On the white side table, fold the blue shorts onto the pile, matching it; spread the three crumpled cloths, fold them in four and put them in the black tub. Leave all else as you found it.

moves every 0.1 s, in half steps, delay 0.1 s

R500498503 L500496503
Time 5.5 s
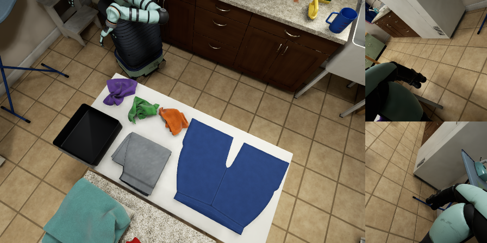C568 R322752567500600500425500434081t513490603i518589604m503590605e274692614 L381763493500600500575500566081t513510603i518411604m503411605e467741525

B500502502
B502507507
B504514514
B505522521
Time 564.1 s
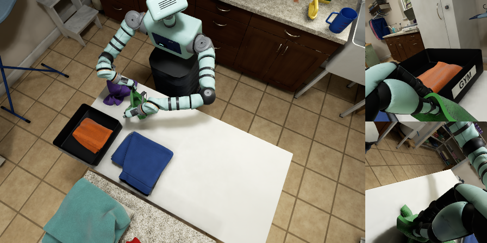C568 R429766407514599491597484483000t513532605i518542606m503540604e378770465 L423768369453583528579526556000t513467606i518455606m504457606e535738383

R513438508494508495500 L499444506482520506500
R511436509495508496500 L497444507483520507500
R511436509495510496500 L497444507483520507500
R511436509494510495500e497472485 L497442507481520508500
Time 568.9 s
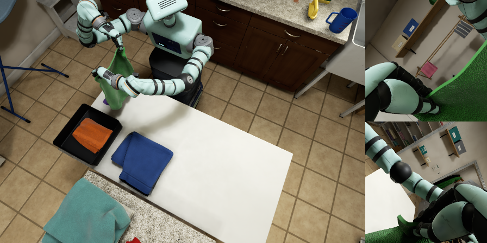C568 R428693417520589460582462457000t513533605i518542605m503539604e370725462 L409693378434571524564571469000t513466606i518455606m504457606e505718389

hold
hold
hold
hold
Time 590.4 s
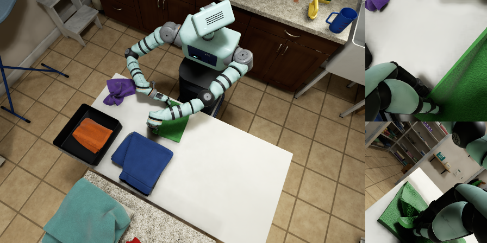C568 R481796396541589480580454461000t512533605i518541605m503540604e417777479 L462797355530593477583463460000t513466606i518455606m504457606e534744382

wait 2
Rt505536479i497479488m501492495 Lt505460477i496526486m500511493
Rt502514493i499498498m500507500 Lt502481492i499507497m500497498
Rt500488500i500521502m500521502 Lt500509499i499483501m499481500
Rt500476500i500526501m500525502 Lt499523499i500476499m498480500
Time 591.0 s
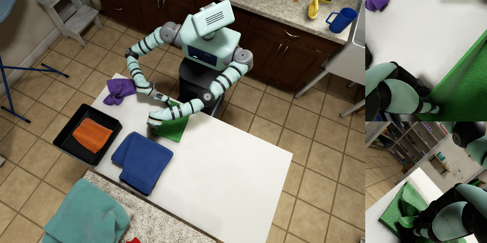C568 R481796396541589480580454461000t513534605i518543605m504542604e417777479 L462797355530592477583463460000t513466606i519454606m506454605e534744382

Rt500472500i499525499m500523501 Lt499528498i499475498m498482500
Rt500481499i498520496m500520498 Lt499522499i499485498m499487500
Rt500493499i498514496m500514498 Lt500509499i499495499m499493499
Rm500510499 Lm500497500
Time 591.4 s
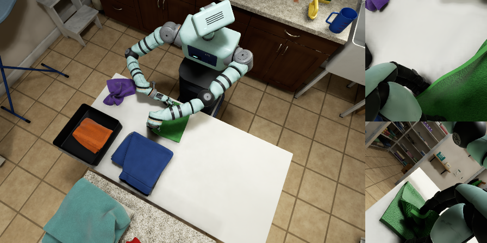C568 R481797396541589480580454461051t513509604i517573604m503573604e417777479 L462797355531592477583463460048t512491604i518430605m503432605e534744382

Lt500499500i500501500
Rt500501500i500499500m501501500 Li500501500
Ri500497501m501498501
Ri501495502m501496501
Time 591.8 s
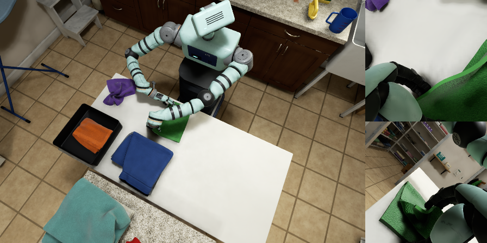C568 R481796396541589480580454461055t513509604i517577603m503577604e417777479 L462797355531592477583463460047t513490604i517431605m504431605e534744382

Ri501495502m500495501
Ri501495501m500495500
Ri500495501m500495500
hold
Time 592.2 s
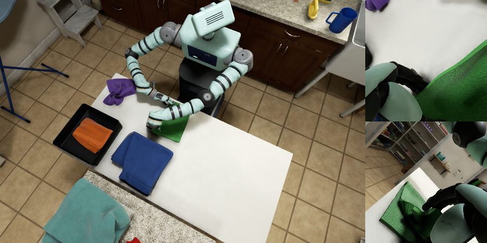C568 R481796396541589480580454461049t513510604i518571605m504571605e417777479 L462797355531592477583463460047t513490604i517431605m504431606e534744382

hold
hold
hold
hold
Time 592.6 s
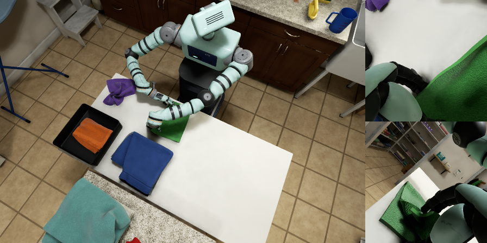C568 R481796396541589480580454461046t513510604i518568605m504569605e417777479 L462797355531592477583463460047t513490604i517431605m504431606e534744382

hold
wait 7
R498496504502500506500 L497496507502500503500
R493496507504500509500 L490494510503500508500
R490496510505500511500 L485494511504500509500
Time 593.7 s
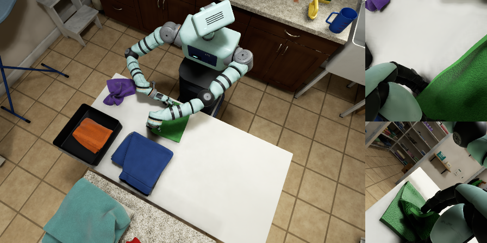C568 R481796397539590481581457461046t513510604i518568605m504569605e416775479 L461797355529593478584464459046t513490604i517431605m504431606e533744383

R488498514507500513500 L484492512504500509500
R485498516506500515500 L482490513505500511500
R483496517507500517500 L484488512505498511500
R481496518509500516500 L487484512505498511500
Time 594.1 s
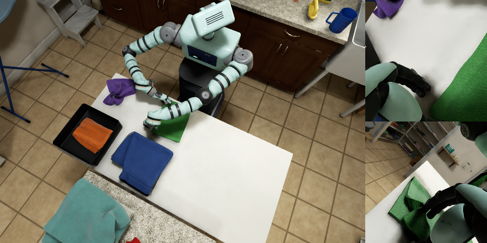C568 R476797400528595486585469458046t513510604i518568605m504569605e413769480 L456795358522596483587473458046t513490604i517431605m504431606e531743386

R481496518509500516500 L488480514507498513500
R481496518506500515500 L491478511507496513500
R481496518506500515500 L493476510505496511500
R482496520507500513500 L495478511504498509500
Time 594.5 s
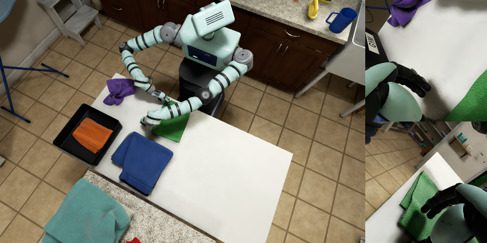C568 R472797404518598490588479457046t513510604i518568605m504569605e410763481 L452792360514598487589481459046t513490604i517431605m504431606e532743384

R486496518506500508500 L499480508505498506500
R491496509504500505500 L501486504
hold
R503498500
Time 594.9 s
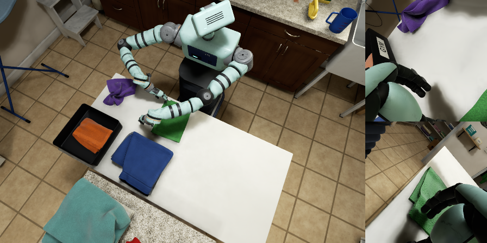C568 R469796407513599494589486456046t513510604i518568605m504569605e409760482 L451789361511599490590486460046t513490604i517431605m504431606e532743384

hold
R503496500 L507496503500498503500
R502488499500506500500 L516490501501492504500
R502482496500516500500 L528484497501486504500e545508463
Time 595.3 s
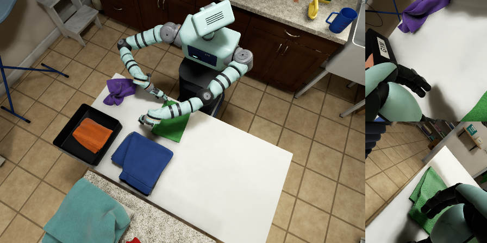C568 R469796407513599494589486456046t513510604i518568605m504569605e409760482 L451789361510599490591487461046t513490604i517431605m504431606e536744381

R504478495500520500500 L535482494502480506500e554506456
R505474494499522498500 L536482496503478508500
R504474492499526498500 L539482496505476506500
R503472490499528498500 L542480497505472506500
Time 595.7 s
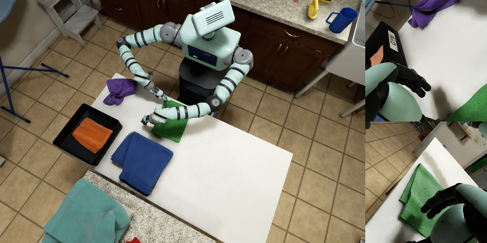C568 R469792405512599492580485442046t513510604i518568605m504569605e408757484 L458786359507599492596491475046t513490604i517431605m504431606e549746371

R505472489499530498500 L546480499503472508500
R505474486499532498500 L547482500504470509500
R504478485499532498500e501502492 L548482502504468509500
R504480485499532498500 L551486502504468509500
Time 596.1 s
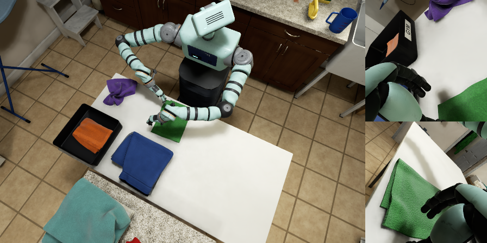C568 R469787402511599488565484425046t513510604i518568605m504569605e408754483 L467782359502600496600498498046t513490604i517431605m504431606e564746365

R505484484499534498500 L551488502504468509500
R507490483499534498500 L552492504504468509500
R509492481499534498500 L553494509503468508500
R508492480499534498500 L553496511501466509500
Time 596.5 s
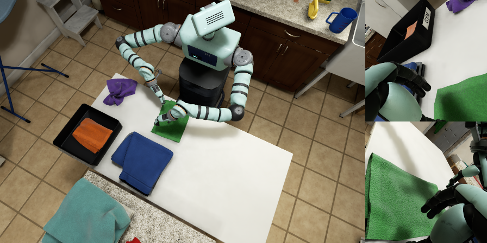C568 R470784398510598485544482412046t513510604i518568605m504569605e408756480 L478781360495600498597505522046t513490604i517431605m504431606e578746362

R506492478499534498500 L551496512499466508500
R508494477497534500500 L552500514499468508500
R511496477497534500500 L552500517499468508500
R510496476499532498500 L551500520500470507500
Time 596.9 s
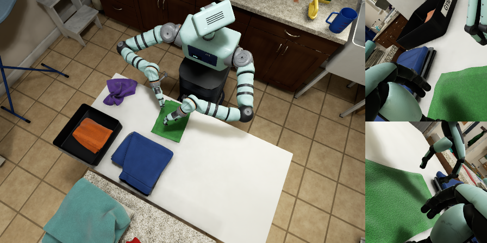C568 R471784393506598482519481404046t513510604i518568605m504569605e411760472 L489781362489599495588512546046t513490604i517431605m504431606e589747361

R508494477499530498500 L548500522500472507500
R509494479497528500500 L545502522497472507500
R509496479497526500500 L542504521497474507500
R509498479499524498500 L540504521499476506500
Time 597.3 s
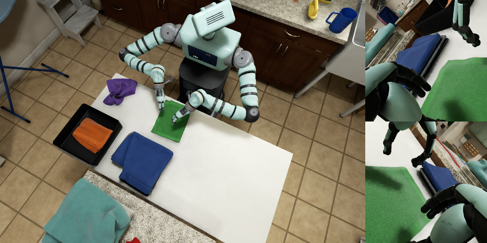C568 R473783387503598480497480402046t513510604i518568605m504569605e415763462 L499781367484598491575518563046t513490604i517431605m504431606e595749362

R509496481499522498500 L535504521501478504500
R507496485499518498500 L530504518500482503500
R504496492500510500500 L518502512498490501500
R503496500498504501500
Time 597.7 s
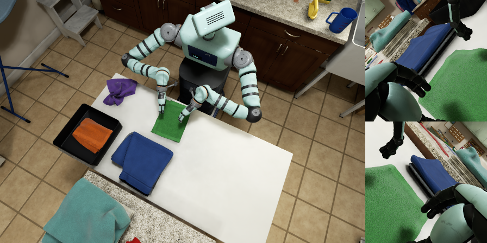C568 R474783383501598479482480404046t513510604i518568605m504569605e418765456 L506783370482598487564521574046t513490604i517431605m504431606e598751363

R501498502
R501498502500500500500
hold
hold
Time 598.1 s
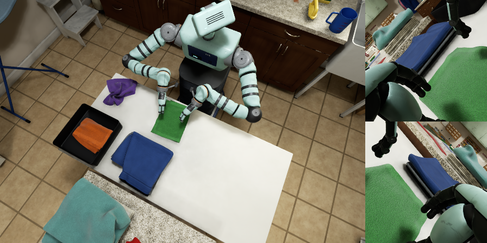C568 R474783383501598479481479404046t513510604i518568605m504569605e419765456 L506783370483598487564521574046t513490604i517431605m504431606e597751363

hold
hold
hold
R500496503 L498498501
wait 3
B496500500
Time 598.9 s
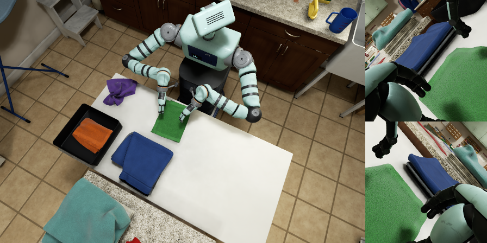C568 R474783383501598479481479404046t513510604i518568605m504569605e418765456 L506783370483598488564521574046t513490604i517431605m504431606e597751363

B483499500
B468499500
B457498500
B453498499
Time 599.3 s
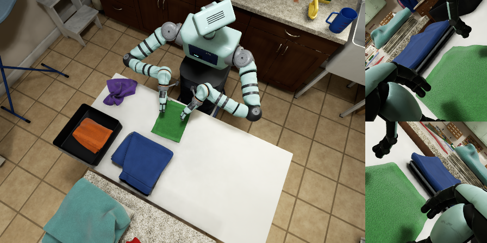C568 R477784391501598479481480404046t513510604i518568605m504569605e423764467 L509784378483598488564520574046t513490604i517431605m504431606e602750374

L501496504 B458498499
B471499500
B487499500
hold
